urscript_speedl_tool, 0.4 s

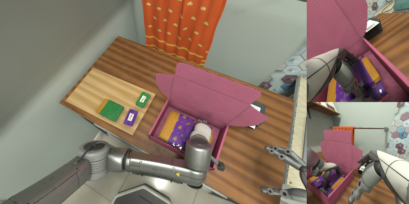R 332 513 13, -48 79 38, 30 -26 92, 104, tips 9 -10 133, 25 113 135, 6 113 135, -11 114 131. L 182 679 146, 0 100 0, -47 0 -88, 91, tips 10 3 134, 25 -105 136, 6 -104 135, -11 -103 131. Base. Camera 729, -3 90 44, 100 4 0

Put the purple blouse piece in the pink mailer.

speedl(in_tool([0.000, 0.000, 0.000, 0.00, 0.00, 0.00]), a=5) # right
rq_move(0) # right
set_thumb([0.000, 0.000, 0.000]) # right
set_index([0.000, 0.000, 0.000]) # right
set_middle([0.000, 0.000, 0.000]) # right
set_ring([0.000, 0.000, 0.000]) # right
speedl(in_tool([0.000, 0.000, -0.005, 0.00, 0.00, 0.00]), a=5) # left
rq_move(18) # left
set_thumb([-0.002, 0.014, 0.000]) # left
set_index([0.001, -0.006, -0.001]) # left
set_middle([0.002, -0.011, 0.000]) # left
set_ring([0.000, -0.012, 0.000]) # left
set_base([0.000, 0.000, 0.000])
